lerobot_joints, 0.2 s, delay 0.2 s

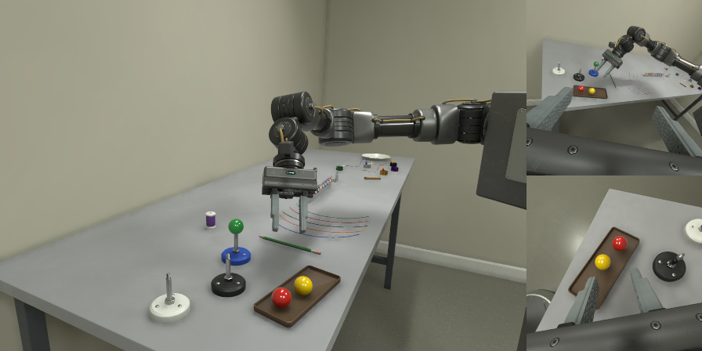R joints 84 32 -68 71 -70 8 -123, 689 -164 965, 27 59 -76, 94 -33 8, 44. L joints 91 57 -55 86 -64 47 -105, 571 274 1206, 16 -94 -30, -97 -21 12, 110. Torso joints 662. Camera 991 413 1225, -38 -89 -24, -92 39 1
{"right_j1.pos": 84.0, "right_j2.pos": 31.8, "right_j3.pos": -67.5, "right_j4.pos": 71.1, "right_j5.pos": -70.3, "right_j6.pos": 7.6, "right_j7.pos": -123.4, "right_grip.pos": 40, "left_j1.pos": 91.3, "left_j2.pos": 57.3, "left_j3.pos": -55.3, "left_j4.pos": 85.7, "left_j5.pos": -63.8, "left_j6.pos": 46.9, "left_j7.pos": -105.2, "left_grip.pos": 100, "t1.pos": 662.3}

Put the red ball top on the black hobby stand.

{"right_j1.pos": 92.2, "right_j2.pos": 10.9, "right_j3.pos": -88.0, "right_j4.pos": 34.3, "right_j5.pos": -70.8, "right_j6.pos": 24.1, "right_j7.pos": -137.1, "right_grip.pos": 40, "left_j1.pos": 91.4, "left_j2.pos": 57.3, "left_j3.pos": -55.3, "left_j4.pos": 85.8, "left_j5.pos": -63.9, "left_j6.pos": 47.0, "left_j7.pos": -105.1, "left_grip.pos": 100, "t1.pos": 661.3}
